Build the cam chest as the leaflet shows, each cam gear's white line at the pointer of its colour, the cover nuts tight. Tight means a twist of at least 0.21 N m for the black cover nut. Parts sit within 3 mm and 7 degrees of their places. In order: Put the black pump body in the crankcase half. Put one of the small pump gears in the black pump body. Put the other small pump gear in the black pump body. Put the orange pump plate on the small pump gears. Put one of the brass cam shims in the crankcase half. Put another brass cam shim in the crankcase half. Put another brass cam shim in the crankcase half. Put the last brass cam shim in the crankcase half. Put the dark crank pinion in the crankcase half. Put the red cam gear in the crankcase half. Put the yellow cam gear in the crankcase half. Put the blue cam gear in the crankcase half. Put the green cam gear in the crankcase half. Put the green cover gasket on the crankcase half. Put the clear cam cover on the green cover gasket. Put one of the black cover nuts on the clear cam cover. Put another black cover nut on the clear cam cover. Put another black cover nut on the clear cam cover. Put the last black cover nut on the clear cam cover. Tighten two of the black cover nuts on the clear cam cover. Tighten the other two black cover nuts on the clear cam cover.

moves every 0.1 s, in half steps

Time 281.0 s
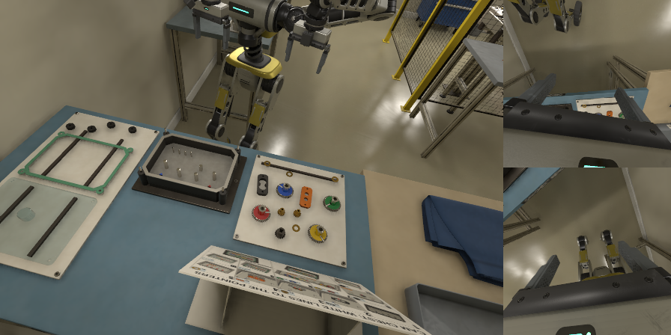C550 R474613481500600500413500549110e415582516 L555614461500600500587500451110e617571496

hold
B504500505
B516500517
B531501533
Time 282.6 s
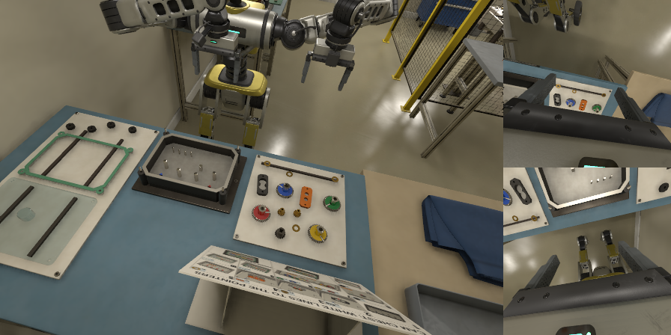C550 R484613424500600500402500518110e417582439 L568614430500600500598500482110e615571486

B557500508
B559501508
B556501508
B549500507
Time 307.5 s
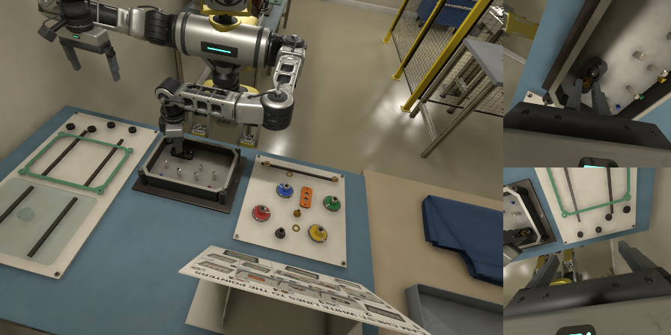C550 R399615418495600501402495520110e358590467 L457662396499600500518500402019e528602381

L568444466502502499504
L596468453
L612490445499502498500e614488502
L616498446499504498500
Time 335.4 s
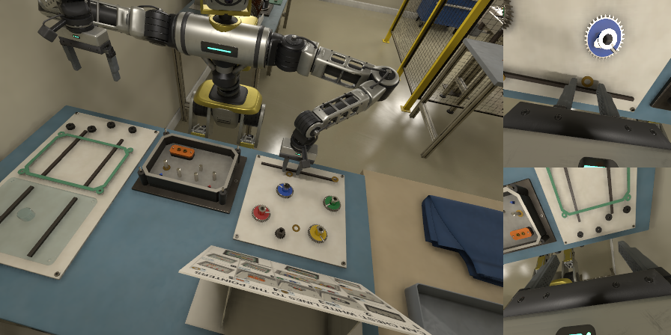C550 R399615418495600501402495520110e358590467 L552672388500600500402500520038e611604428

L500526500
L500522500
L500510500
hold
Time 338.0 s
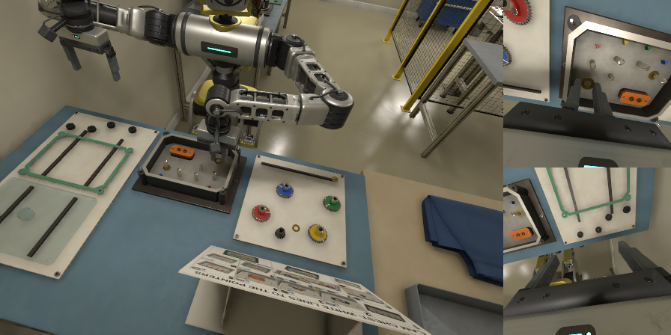C550 R399615418495600501402495520110e358590467 L491653379501600500402501522022e559598382

L379502479
L390510481
L408520483498502501500
L442528488
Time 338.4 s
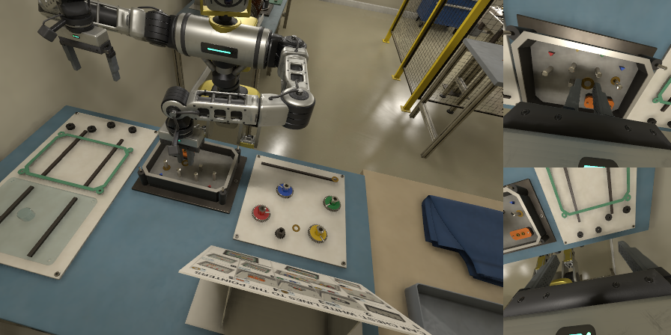C550 R399615418495600501402495520110e358590467 L464656375501600500403501523022e536600380

L474528493
L494520496
L497510497501500502500
L497504499
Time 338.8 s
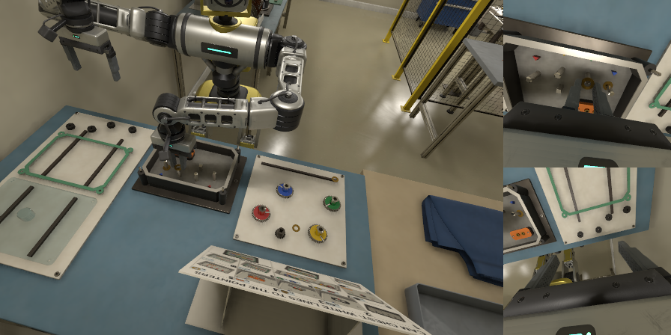C550 R399615418495600501402495520110e358590467 L460660374500600500403500523022e532602380

hold
hold
L502500499
hold
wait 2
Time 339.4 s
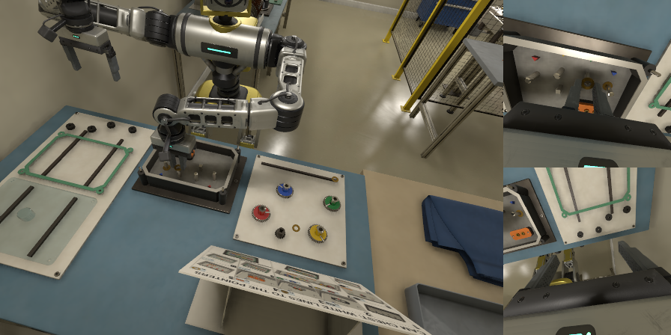C550 R399615418495600501402495520110e358590467 L460660374500600500403500523022e532602380

L500510500
L502522499
L502532499
L500536500
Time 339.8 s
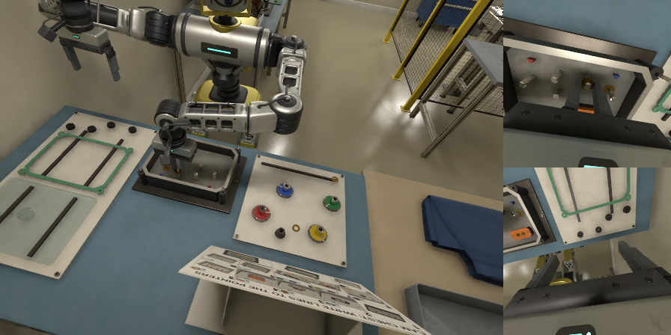C550 R399615418495600501402495520110e358590467 L460665374500600500403500523022e532604380

L500538500e496516501
L500536500e496510501
L500522500
hold
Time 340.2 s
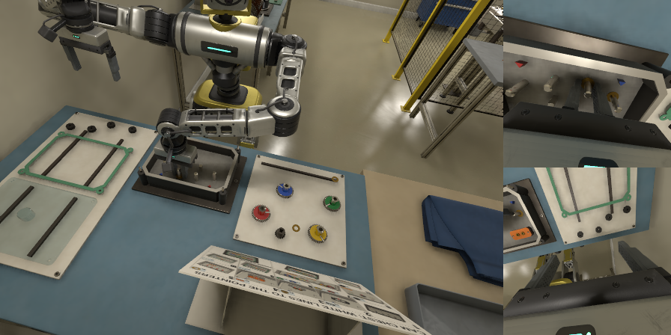C550 R399615418495600501402495520110e358590467 L460671374500600500403500523022e532607380

L500502500
hold
L500502500500500500509
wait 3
L500498500
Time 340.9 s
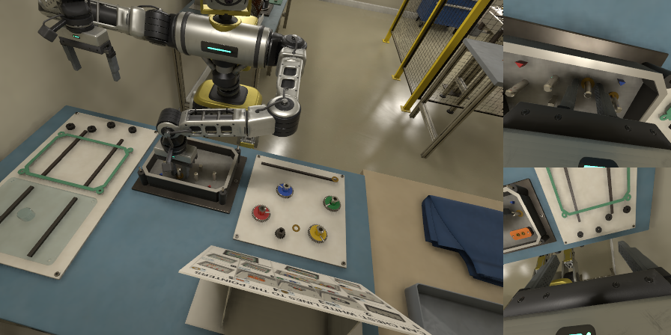C550 R399615418495600501402495520110e358590467 L460671374500600500403500523031e532607380

L500482500
L502460499
L513432495
L530418489500500500504
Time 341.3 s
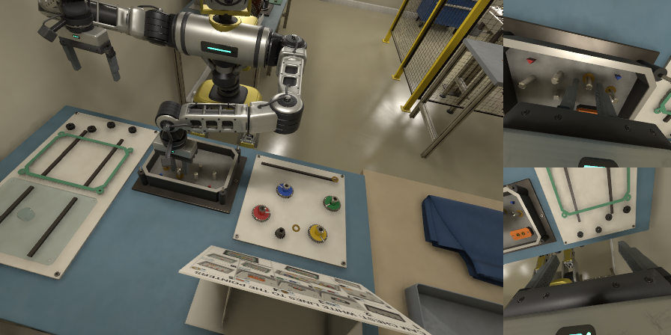C550 R399615418495600501402495520110e358590467 L461665374500600500403500523031e533603380

L567436473
L600468460
L618490451500498500500e610492508
L620498451e606496516
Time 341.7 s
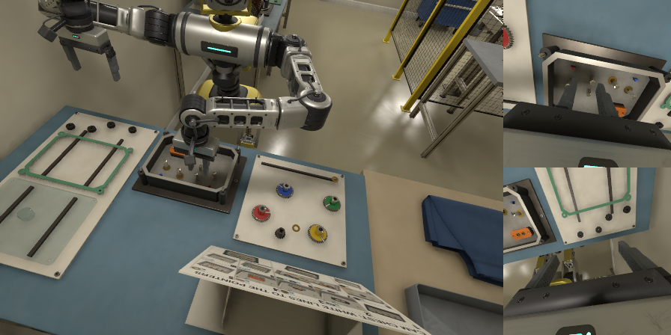C550 R399615418495600501402495520110e358590467 L480654366500600500403500522035e551599380

L619500453e596498522
L619502453e592502528
L619500453502498499500e585498532
L619500453
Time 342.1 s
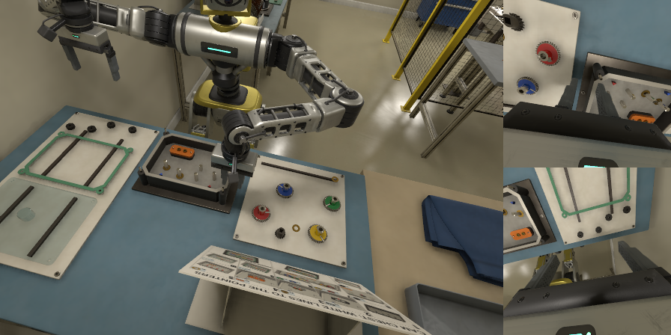C550 R399615418495600501402495520110e358590467 L506654355499600500402499522035e572599386

L619502453
L620500451499498498505
L620500451
L617504454
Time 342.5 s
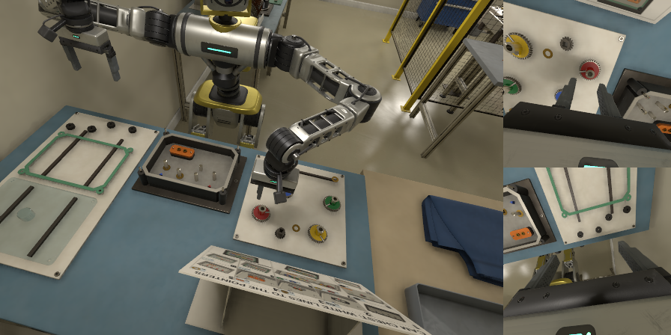C550 R399615418495600501402495520110e358590467 L529654346500600500402500521040e585600394

L606522458e534502528
L591542464500498500500
L565560474
L539572485499500498503
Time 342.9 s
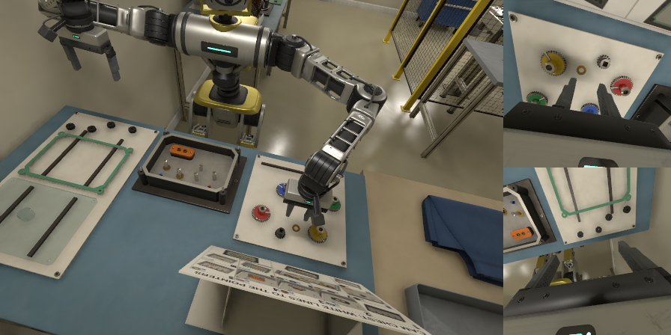C550 R399615418495600501402495520110e358590467 L551662337499600501402499520040e590602398

L517562494
L505544496
L499524498498498501495
L500510500
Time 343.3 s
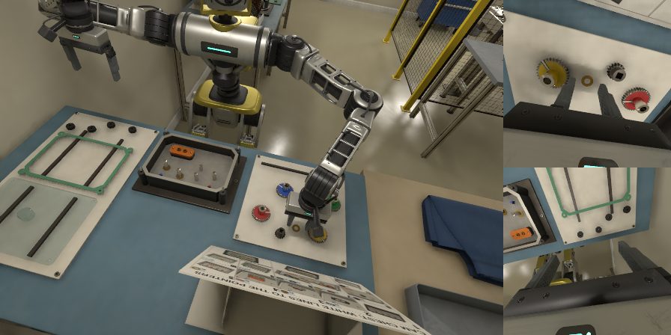C550 R399615418495600501402495520110e358590467 L553672336500600500402500520043e590606398

L500502500500500500500
hold
hold
hold
hold
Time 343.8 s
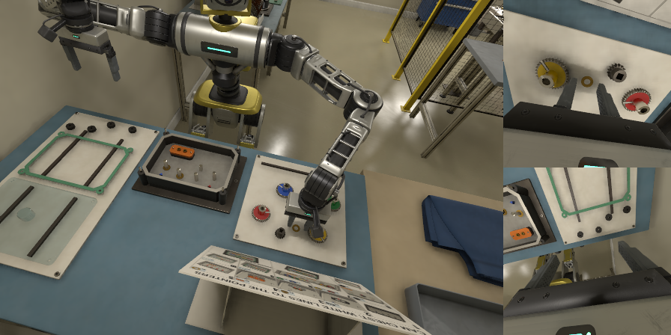C550 R399615418495600501402495520110e358590467 L553672336500600500402500520038e590606398

L500514500
L500526500
L500522500
L500510500
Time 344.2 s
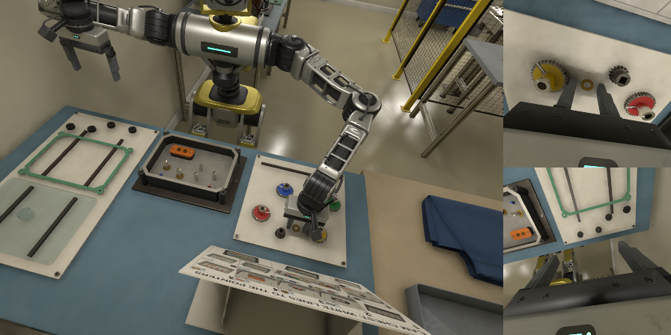C550 R399615418495600501402495520110e358590467 L553676336500600500402500520038e589608397

hold
L500502500
L500502500500500500483
hold
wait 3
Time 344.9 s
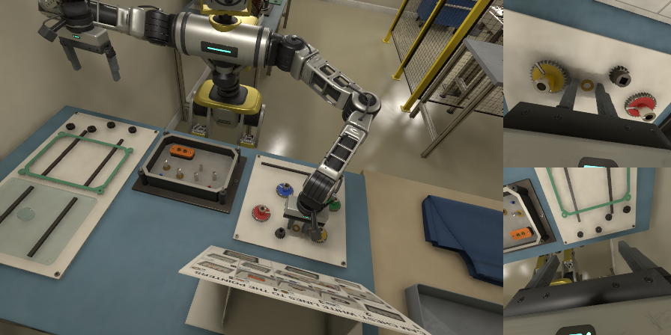C550 R399615418495600501402495520110e358590467 L553676336500600500402500520033e589608397

hold
L500502500500500500497
hold
L500502500500500500496
L500502500500500500508
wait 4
L500484500
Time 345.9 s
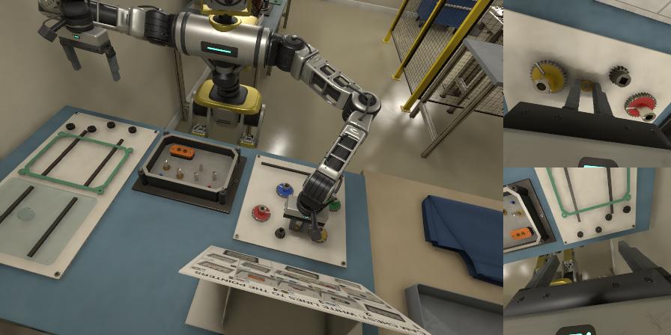C550 R399615418495600501402495520110e358590467 L553676336500600500402500520022e589608397

L498464501
L491436504
L480420510e504464500
L454418519
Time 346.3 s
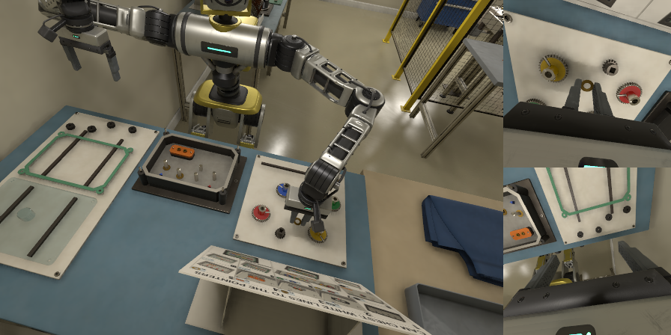C550 R399615418495600501402495520110e358590467 L551664337500600500402500520022e590603398

L426430530
L403456538502502499500
L395478544
L391494545500502500500
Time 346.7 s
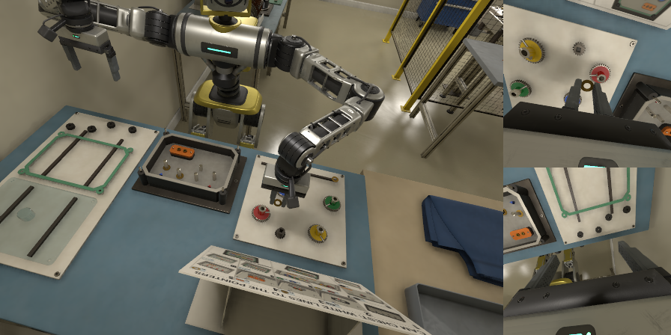C550 R399615418495600501402495520110e358590467 L533654345501600500402501520022e585600394

L391500545e455494470
L391502545501502502500
L389500546
L389500546
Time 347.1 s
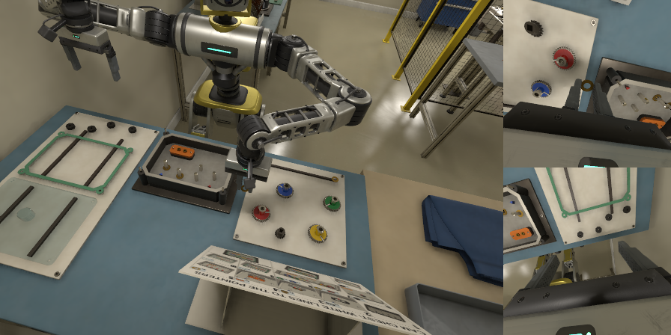C550 R399615418495600501402495520110e358590467 L512654354500600500402500521022e574599387

L391500545
L391502545500502500500e415494472
L395504544
L406510540
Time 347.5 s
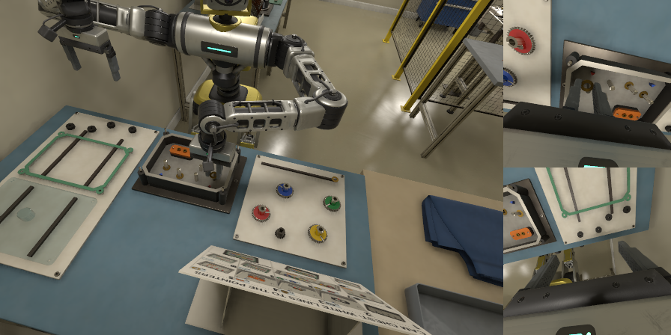C550 R399615418495600501402495520110e358590467 L488654364501600500403501522022e556598381

L423520533501502502500
L451524518
L478524508
L493518503
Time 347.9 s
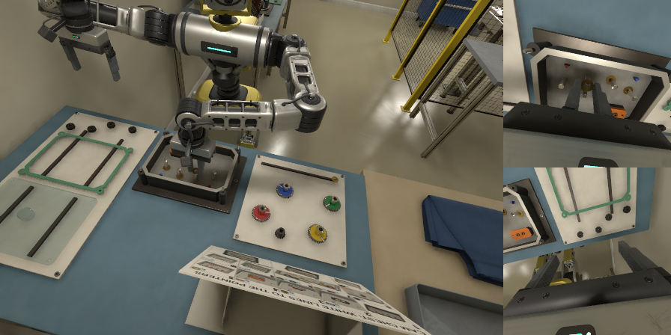C550 R399615418495600501402495520110e358590467 L474659369500600500403500523022e546601380

L498510501
hold
hold
L500500500
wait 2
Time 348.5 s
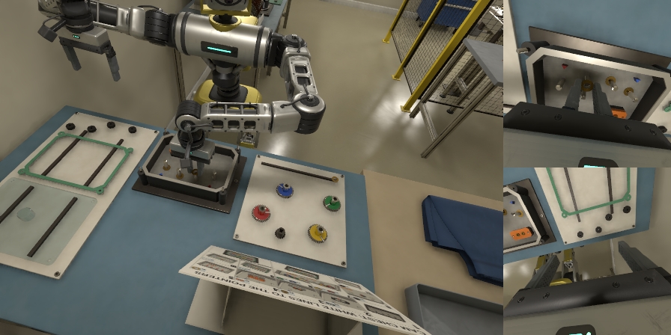C550 R399615418495600501402495520110e358590467 L474660370500600500403500523022e545602380

L500508500
L500516500
L502522499
L502524499
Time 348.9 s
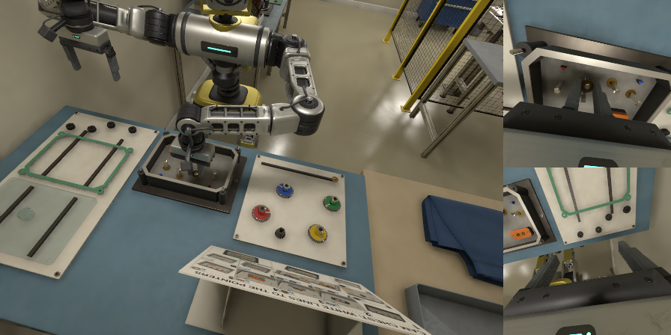C550 R399615418495600501402495520110e358590467 L474663370500600500403500523022e545604380

L500530500
L500532500
L500530500e498510501
L500526500e498508501
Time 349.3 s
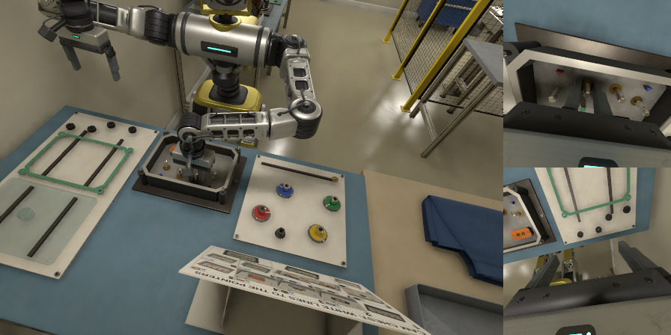C550 R399615418495600501402495520110e358590467 L474670370500600500403500523022e545607380

L500514500e500502500
hold
L502502499
hold
L502502499500500500515
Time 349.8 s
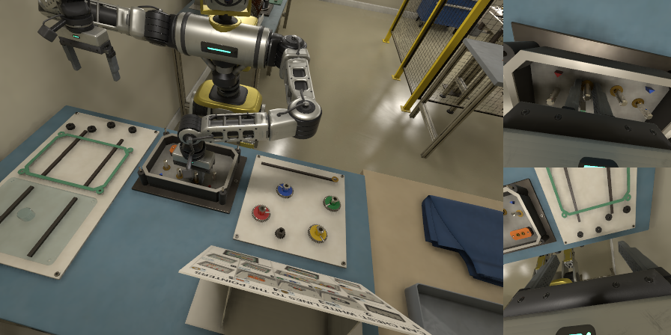C550 R399615418495600501402495520110e358590467 L474671370500600500403500523022e545607380

L502502499500500500509
L502502499
hold
L498498501
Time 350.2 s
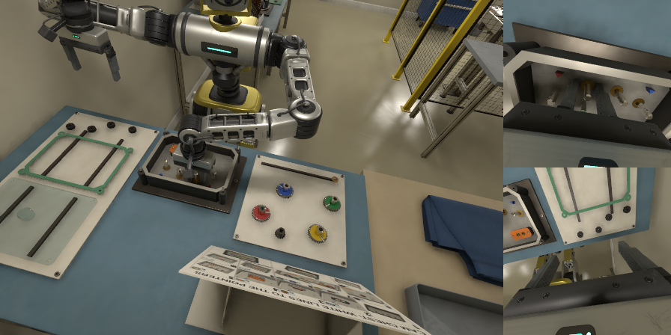C550 R399615418495600501402495520110e358590467 L474671370500600500403500523031e545607380

L500482500
L502458499500498500500
L516430503500494500500
L534416506500486500500
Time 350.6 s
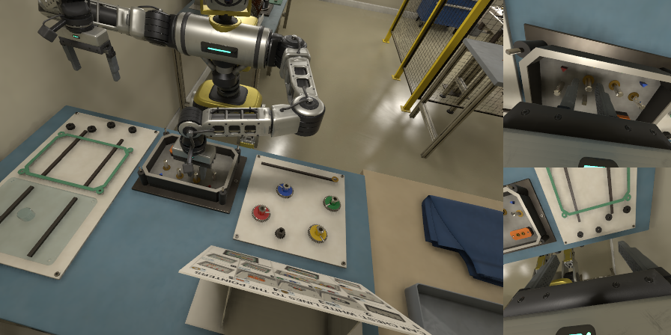C550 R399615418495600501402495520110e358590467 L475662370500600500402500521031e547603380

L574438509500470500500
L610470514500458500504e609482523
L630492515500452500500e625488536
L630498517502448499500
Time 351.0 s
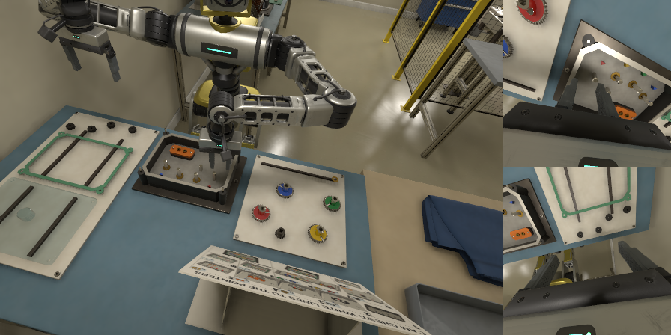C550 R399615418495600501402495520110e358590467 L496654372499600499400499494035e568598384

L630500517502448499500
L633502518502448499500
L633502518502448499500
L630502517502450499500
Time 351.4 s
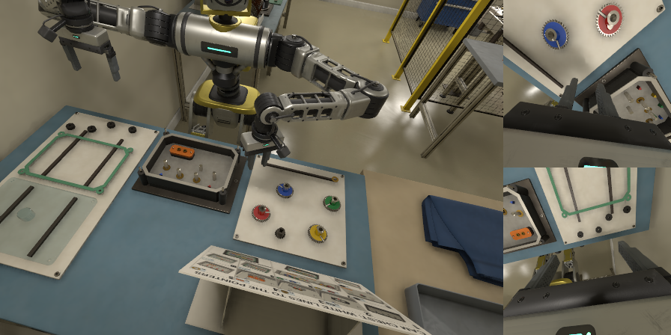C550 R399615418495600501402495520110e358590467 L524653376499600499410499457035e593599400

L630502517502450499500
L632502517501448497504
L633502518501448497500
L630500517500450500500
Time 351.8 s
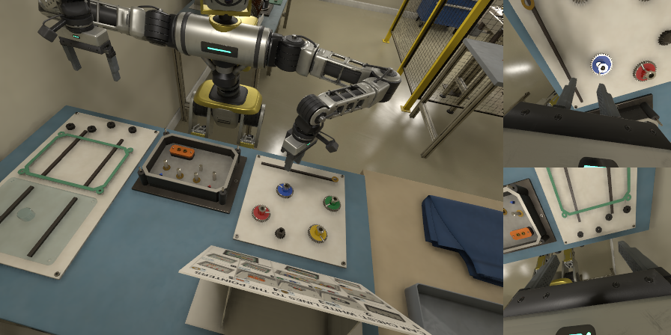C550 R399615418495600501402495520110e358590467 L552654380500600500432500426039e609601424

L630500517500450500500
L628504516501450497500
L621514516501452497500
Re500498500 L610528514500458500503e507506570
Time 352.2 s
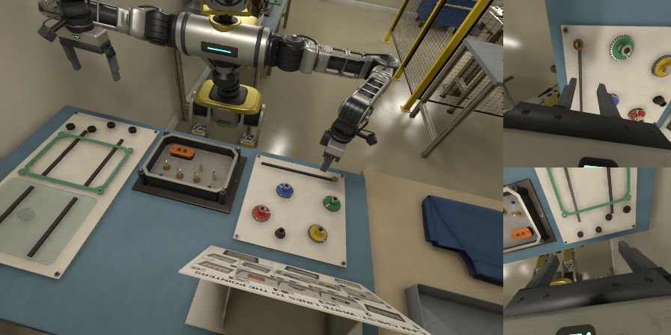C550 R399615418495600501402495520110e358590467 L576654383500600500460500409039e615601446

L585552511500468500500
L553568506499480498496
L527562503501490497500
L509542501
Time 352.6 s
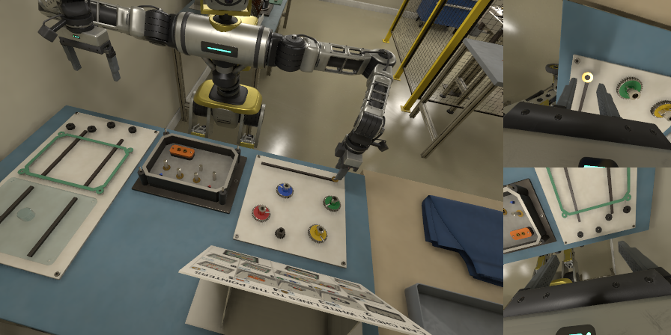C550 R399615418495600501402495520110e358590467 L592667385500600500480500402038e616602452

L500524500
L500510500
L500504500
hold
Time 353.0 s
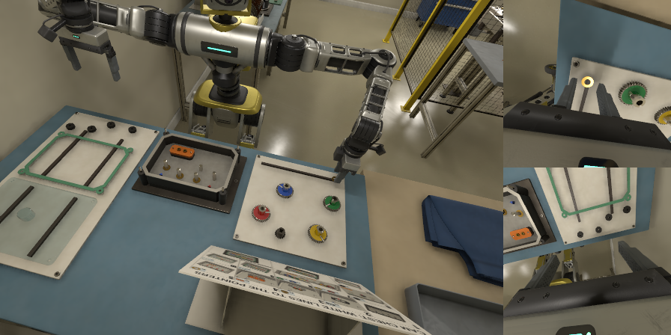C550 R399615418495600501402495520110e358590467 L593670385500600500480500402038e616601452

hold
hold
hold
L497512499
L497524499
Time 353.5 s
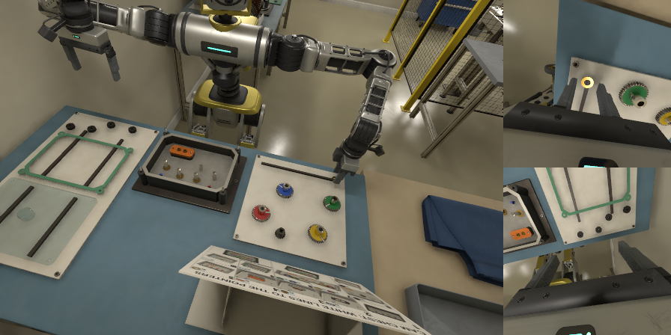C550 R399615418495600501402495520110e358590467 L592672385500600500480500402038e616601451

L500522500
L500512500
hold
hold
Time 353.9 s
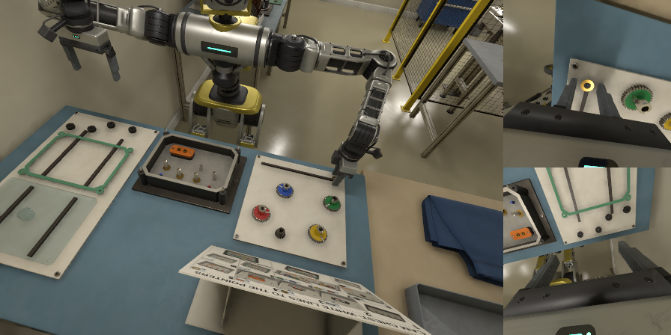C550 R399615418495600501402495520110e358590467 L592674385500600500480500402038e616601450

L500500500500500500483
hold
hold
hold
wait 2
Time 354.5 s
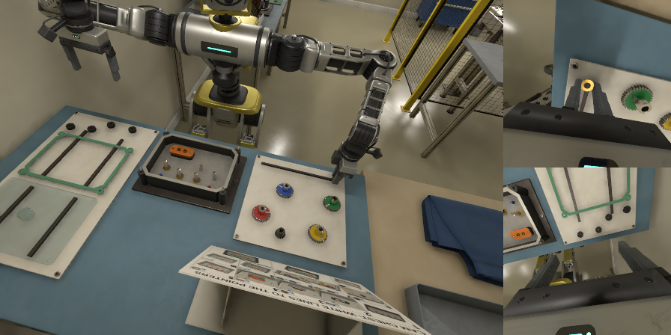C550 R399615418495600501402495520110e358590467 L592674385500600500480500402022e616601450

L500480500
L498458501
L487434499
L469422497
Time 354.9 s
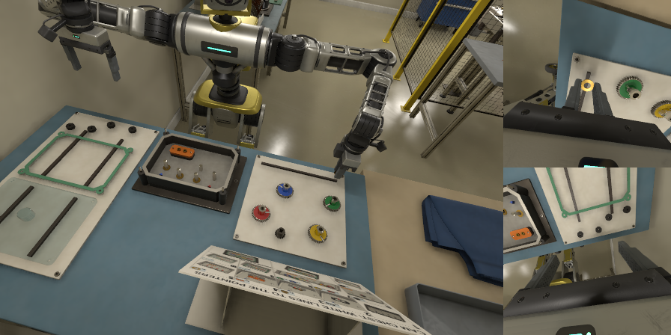C550 R399615418495600501402495520110e358590467 L590664385500600500480500402022e616601452

L435426492
L406442488
L387468485500502500500
L380488483
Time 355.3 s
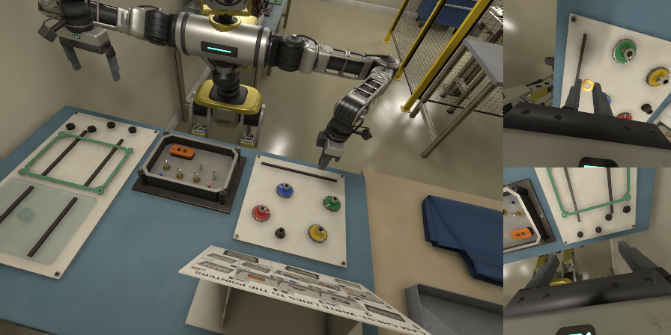C550 R399615418495600501402495520110e358590467 L570654382500600500479500402022e615601441

L379498484
Re500502500 L377500484e462492394
L377500486501502502500
L379498484
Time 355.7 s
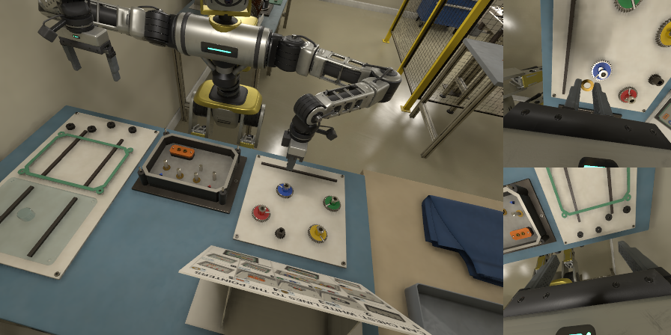C550 R399615418495600501402495520110e358590467 L544653379500600500478500402022e607600419

L377500486
L377502486
L377502484500502500500
L379500484e403492419
